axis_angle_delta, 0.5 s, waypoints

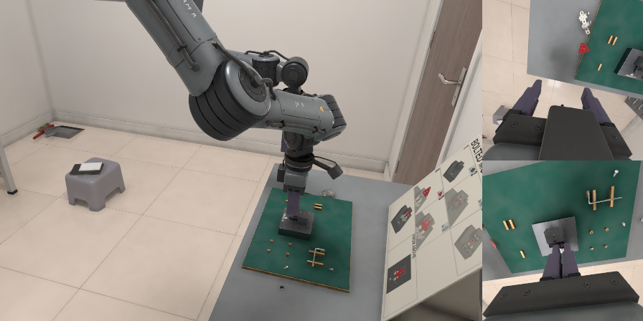R 359 -40 76, 0 0 -100, -5 -100 0, 8. L 313 187 147, 0 0 -100, 0 -100 0, 80. Base. Camera 380 -804 629, -18 85 -49, 97 22 3

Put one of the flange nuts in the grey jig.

right position: 0.0 0.0 -0.8; gripper: 2.3
left position: 0.0 0.0 0.0
